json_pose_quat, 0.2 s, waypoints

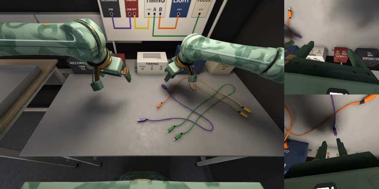R 575 -143 77, 28 17 -94, -58 82 -2, 32. L 496 112 157, 41 -10 -90, 26 97 1, 110. Base. Head 0 52. Camera 163 1 463, 61 0 -79, 0 -100 0
{"right": {"position": [0.575, -0.143, 0.077], "rotation": [0.163, -0.299, 0.939, 0.040], "gripper": 0.032}, "left": {"position": [0.496, 0.112, 0.157], "rotation": [0.217, 0.128, 0.968, -0.024], "gripper": 0.110}, "base": [0.000, 0.000, 0.000], "head": [0.001, 0.909]}

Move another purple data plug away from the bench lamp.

{"right": {"position": [0.570, -0.133, 0.051], "rotation": [0.153, -0.319, 0.934, 0.047]}, "left": {"position": [0.496, 0.112, 0.158]}}
